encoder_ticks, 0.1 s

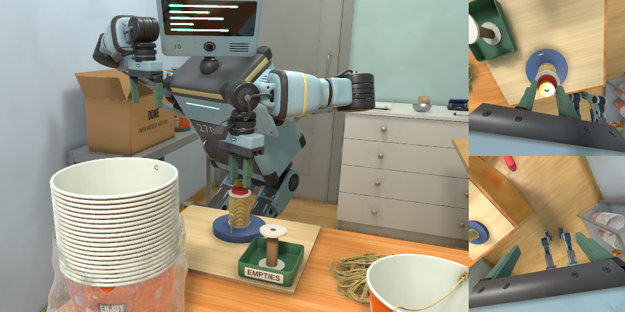R joints 153 8 -83 87 118 -101 84, 431 29 294, 0 0 -100, 0 -100 0, 110. L joints 1 106 39 112 105 -89 -152, 440 428 146, 0 0 -100, -7 -100 0, 37. Torso joints 294. Base. Camera 1157 1096 485, -69 -67 -27, -70 72 2
3785,2134,1098,3041,3394,903,3004,110,2064,3258,2490,3326,3237,1035,314,37,294,0,0,2048

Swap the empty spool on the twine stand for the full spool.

3786,2134,1098,3041,3394,903,3004,110,2068,3260,2483,3327,3237,1038,625,37,294,0,0,2048
